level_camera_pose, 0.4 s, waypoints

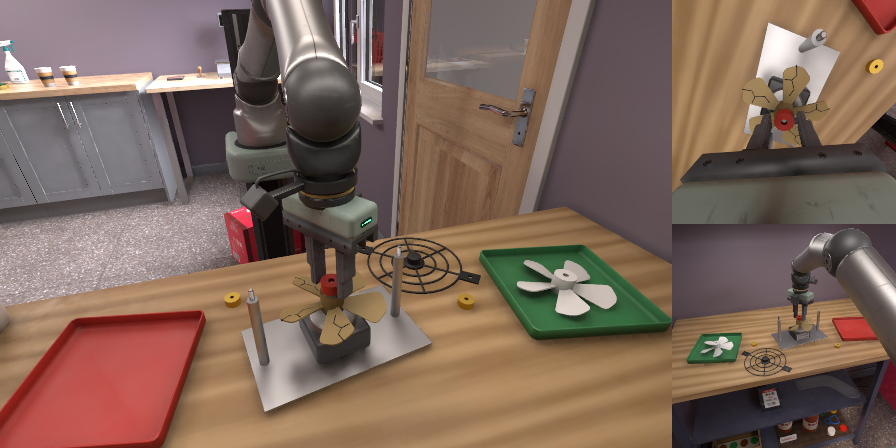R -16 296 367, 0 100 0, -74 0 67, 36. Base. Camera 1258, -2 50 86, 100 3 0
R496574342500600500426500567036 B500500500

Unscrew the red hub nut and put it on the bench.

R496574342500600500512500599036
